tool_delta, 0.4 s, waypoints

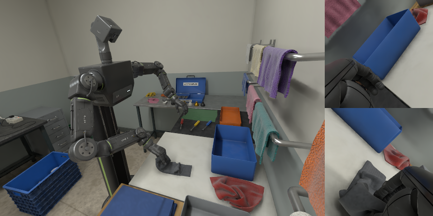R -54 598 681, 15 99 -7, 91 -17 -37, 10, tips 13 25 105, 18 48 106, 3 47 105, -11 43 102, -24 74 92. L 102 476 1027, 13 99 -11, -73 17 66, 36, tips 13 -15 105, 18 -64 105, 4 -64 105, -11 -64 102, -23 -65 92. Base. Camera 1447, -4 38 93, 100 9 0

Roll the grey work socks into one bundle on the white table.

R501516490528500498490t502521493i499487495m500495498r501497499l501501499 L500500500500500500501t500501499i500500500m500500500r500500500l500500500 B500500500
